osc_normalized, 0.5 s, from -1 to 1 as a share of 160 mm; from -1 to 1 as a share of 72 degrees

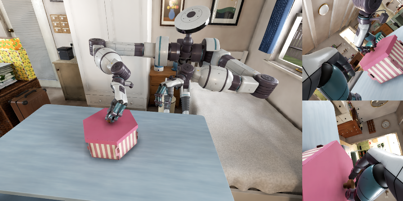R 786 -411 1010, 47 -45 -76, 79 59 15, 19, tips 22 36 153, 30 80 154, 5 69 155. L 663 -158 1026, 55 -18 -81, -59 60 -54, 50, tips 21 -23 153, 30 -93 155, 5 -93 154. Camera 1352 -170 1461, -85 -6 -52, -9 100 2

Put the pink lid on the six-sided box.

[0.002, 0.002, -0.119, 0.000, 0.000, 0.000, 0.94, 0.000, 0.000, 0.000, 0.000, 0.000, 0.000, 0.000, 0.000, 0.000, 0.000, 0.000, 0.000, 0.000, 0.000, 0.000, 0.16, 0.000, 0.000, 0.000, 0.000, 0.000, 0.000, 0.000, 0.000, 0.000]
